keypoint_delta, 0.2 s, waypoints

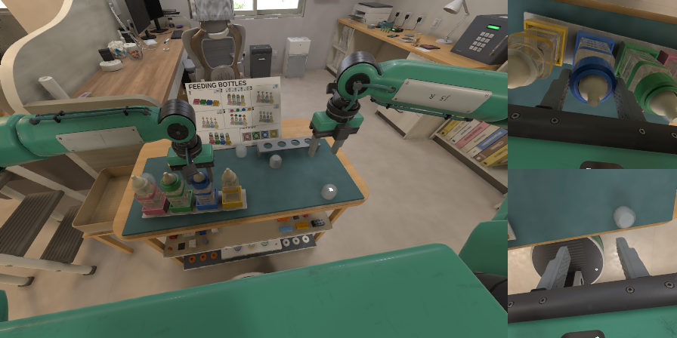R 205 348 364, 0 100 1, 99 0 16, 61. L -166 421 315, -2 100 0, -99 -2 -15, 55. Base. Camera 1286, 0 76 64, 100 0 0

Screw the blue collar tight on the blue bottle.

R500500500 L499501499511500540493499464 B500500500
